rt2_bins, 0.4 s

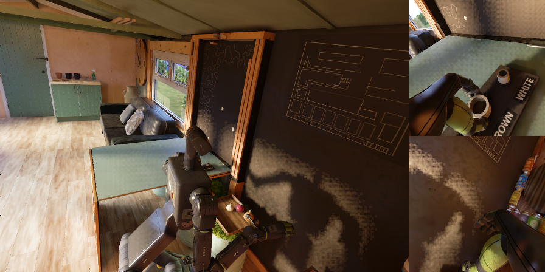R 488 -281 931, 77 7 -63, 63 -19 75, 70, tips 15 4 124, 21 89 125, 4 90 125, -12 90 122, -28 92 108. L 354 712 773, 29 -3 -96, -30 -95 -6, 39, tips 14 -19 125, 24 -72 125, 6 -73 125, -10 -43 56, -22 -42 51. Base. Camera -279 -902 1761, 35 86 -37, 94 -33 11

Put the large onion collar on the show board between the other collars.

0 128 128 128 128 128 128 70 128 128 128 128 128 128 128 128 128 128 128 128 128 128 128 129 128 126 128 128 128 190 128 128 128 128 128 128 128 128 128 128 128 128 128 128 128 128 128 128
